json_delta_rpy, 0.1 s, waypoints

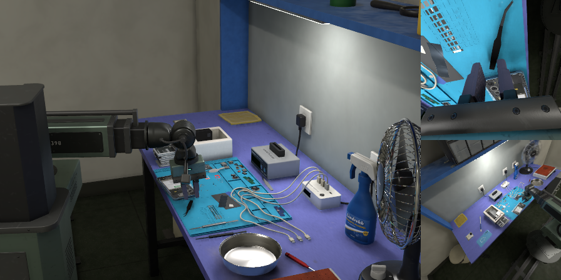R 38 -461 40, 2 -9 -100, -14 99 -9, 21. Camera -1409 -453 762, 93 -4 -36, -5 -100 -1

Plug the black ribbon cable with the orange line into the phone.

{"arm": {"position": {"x": -17.8, "y": -36.0, "z": 3.8}, "rotation": {"roll": -7.8, "pitch": -1.1, "yaw": 2.8}, "grip": 0.00}}
